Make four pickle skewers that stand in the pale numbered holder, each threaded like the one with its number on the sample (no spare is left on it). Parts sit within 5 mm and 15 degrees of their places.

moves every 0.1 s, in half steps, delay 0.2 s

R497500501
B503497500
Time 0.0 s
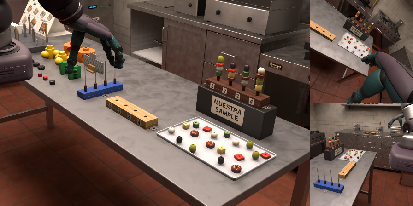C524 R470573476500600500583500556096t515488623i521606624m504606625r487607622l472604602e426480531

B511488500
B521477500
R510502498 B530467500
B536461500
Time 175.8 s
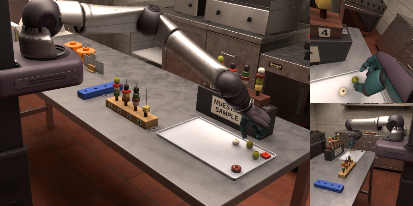C524 R591646530500598521600500500017t515524625i515570625m506543574r490540566l479539560e504565572

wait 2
R498508499
R498518499
R498530499
R498534499
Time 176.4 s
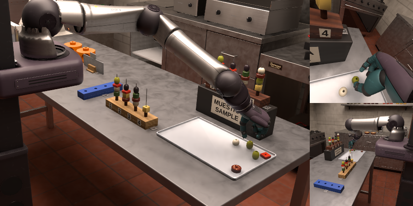C524 R591647530500598521600500500017t515524625i515570625m506543574r490540566l479539560e504565572

R498532499
R496528498t500505500i500496500
R496520498
R498512499t500505500i500496500e498516499
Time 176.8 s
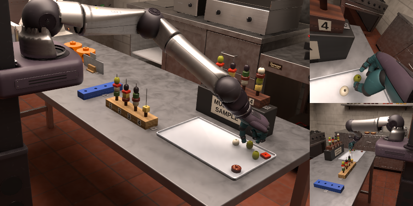C524 R591652530500598521600500501017t515524625i515570625m506543574r490540566l479539560e504568570

R498506499t500505500i501495500
Rt500504500
Rt499505500i500495500
Rt500503499i500497499
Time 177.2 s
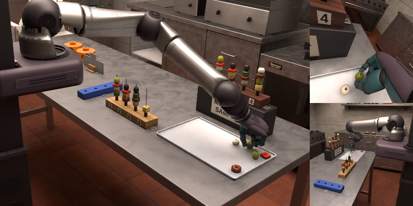C524 R591654530500598521600500500008t515530625i515565625m506543574r490540566l479539560e504570570

Rt501507498i501493498m500500498r500500497l500500498
R498498499t501509497i501492497m500500497l501500497
R498488499t501510497i501492498m500500497r500500497
R497474501m500500497r500500497l501501497
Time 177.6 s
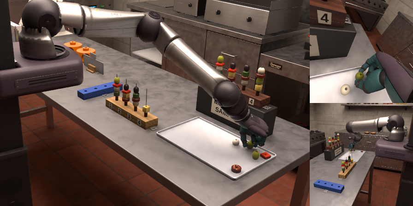C524 R591654530500598521600500500007t515531625i516563625m506543573r490540565l478539559e504570570

R492452503i501492498m500500497r500500497
R483432508t501508498m500500497r500500497l500500498
R459420518500496500500m500500497r500500497l500500498e476452548
R433418531500492500500
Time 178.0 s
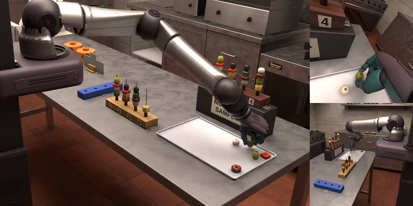C524 R590650530500598521600500500006t515533624i515564625m506543569r490540561l479540555e503566572

R406424543499484502500m500500497r500501497l500501498
R389434550500476500500
R378444554500470500500m500500497l500501498e443454571
R375450557500464500500m500501498r500501499e445464563
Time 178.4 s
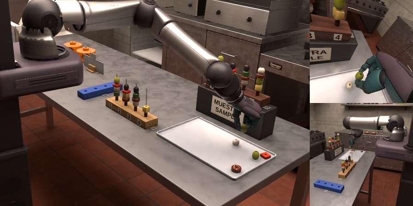C524 R580638535499598521600500505006t515532624i515564625m506544566r490541558l479540553e497557583

R372456558499462502500e441468561
R372458558501460503500e441466557
R370462559501460503500t502508498m500501499r499501499l500501500e442470550
R370462559502458501500e437470550
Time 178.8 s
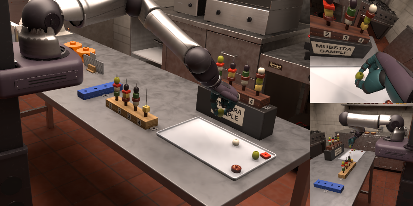C524 R560630545496598520597499524007t515532624i515564625m506544563r490542557l478541551e487551593

R370464559502458501500e433472551
R370466559502458501500e429474549
R370468559501460503500e426474545
R370470559501464503500e417474546
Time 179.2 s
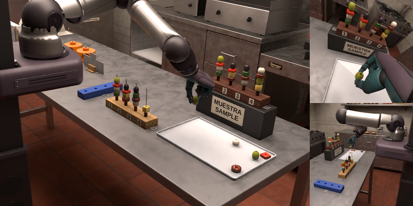C524 R540624554492598518590499544007t516532624i515564625m506545562r490543556l478542551e477547601

R373472556501470503500e412474543
R379476552502476501500e406476543
R393484546500484500500
R413492537
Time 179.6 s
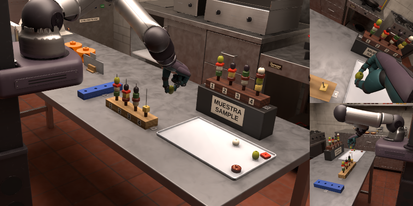C524 R520619564488598516580500560007t516532624i515564625m506545562r490543556l478542551e463542609

R436498525
R458500516
R475502506
hold
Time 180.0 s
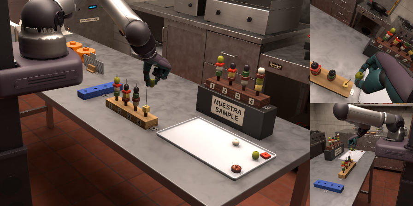C524 R506618570487598516577500564007t516532624i515564625m506545562r490543556l478542551e451540613

hold
hold
hold
hold
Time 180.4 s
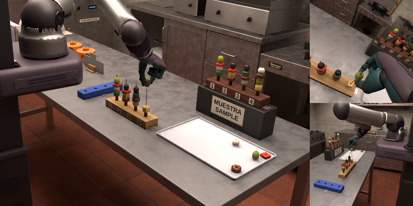C524 R504618571487598516577500564007t516532624i515564625m506545562r490543556l478542551e450540613

hold
hold
R502500496
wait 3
R498500495503500497500
R496502494507500494500
R496502494509500491500
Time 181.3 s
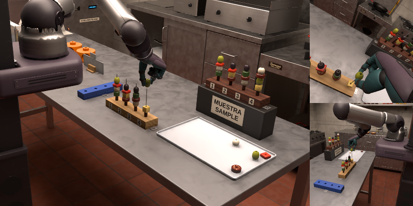C524 R504618571487598516577500564007t516532624i515564625m506545562r490543556l478542551e451540613

R496504494509500489500
R498508495
R498512495
R499516497
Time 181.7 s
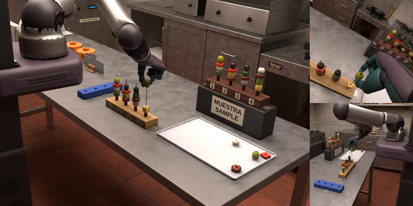C524 R504619570492598520576493564007t516532624i515564625m506545562r490543556l478542551e453540612

R499522497e509518500
R499532497e511528501
R499546497e516534499
R499558497e519540498
